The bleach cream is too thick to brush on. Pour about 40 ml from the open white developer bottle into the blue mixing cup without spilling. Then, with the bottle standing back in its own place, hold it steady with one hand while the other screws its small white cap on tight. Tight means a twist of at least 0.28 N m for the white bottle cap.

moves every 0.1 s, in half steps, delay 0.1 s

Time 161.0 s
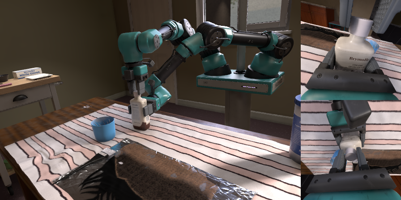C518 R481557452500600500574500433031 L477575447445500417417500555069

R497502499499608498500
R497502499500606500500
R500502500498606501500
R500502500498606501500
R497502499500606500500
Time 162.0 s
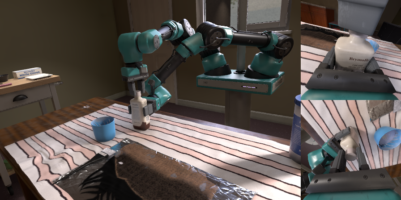C518 R481557452501600500412501452031 L477575448445499417417501555069

R497502499500584500500
R497502499500562500511
R499502498498534501500
R500502500
hold
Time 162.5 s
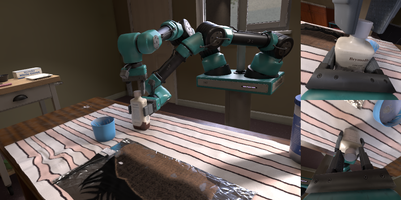C518 R481558452501600500400501508042 L477575447445500417417500555068

hold
hold
R500498500500496500500
R500500500500476500500
R499500498501452502500
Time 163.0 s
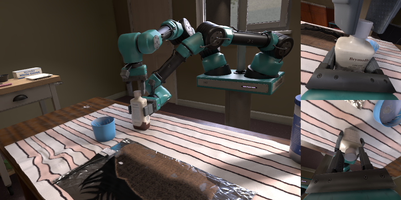C518 R481558452501600500400501500042 L477575447445500417417500555068

R500500500501426502500
R500500500500406500500
R500500500500398500500
R500500500502396499500
R500500500502398499500
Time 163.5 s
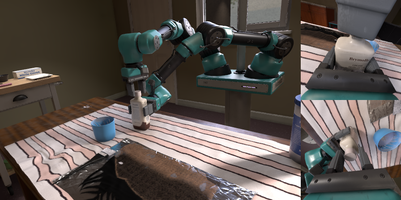C518 R481558452500600500427500432042 L477575447445500417417500555068

R500502500500396500500
R500500500500396500500
R500500500500396500500
R500502500500396500500
R500500500500396500500
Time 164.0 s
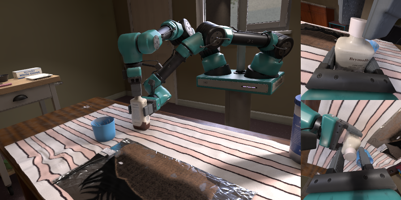C518 R481558452500600500516500401042 L477575447445500417417500555068

R500500500500396500500
R500500500500394500500
R500500500501404502500
R500500500501426502500
R500500500500450500500
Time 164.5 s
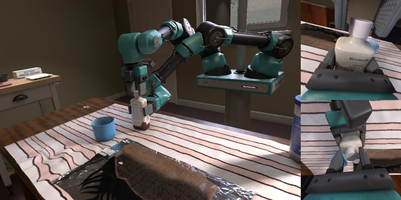C518 R481558452500600500588500453042 L477575447445500417417500555068

R500500500500478500500
hold
hold
hold
R500500500500500500480
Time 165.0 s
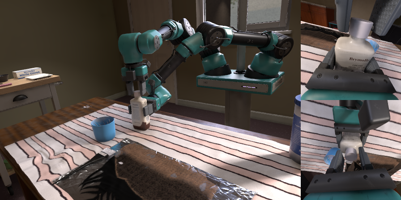C518 R481558452500600500595500467042 L477575447445500417417500555068

hold
hold
hold
hold
hold
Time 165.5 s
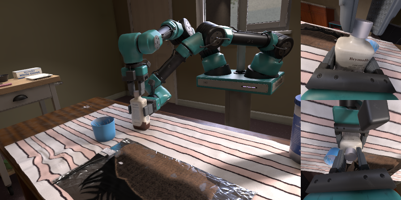C518 R481558452500600500595500468031 L477575447445500417417500555068

hold
hold
R500500500500510500500
R500500500500532500500
R500500500500558500500
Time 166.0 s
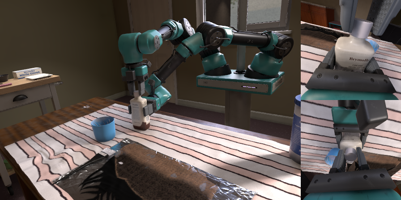C518 R481558452500600500592500462031 L477575447445500417417500555068

R500500500500578500500
R500500500500588500500
R500500500499594498500
R500500500499596498500
R500500500500596500500
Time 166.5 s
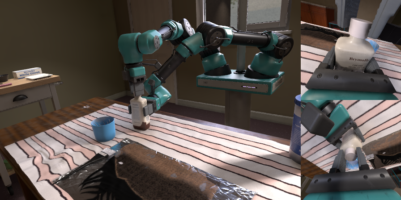C518 R481558452500600500531500405031 L477575447445500417417500555068

R500500500500596500500
R500500500500596500500
R500500500498594501500
R499500498498594501500
R499500498499586498500
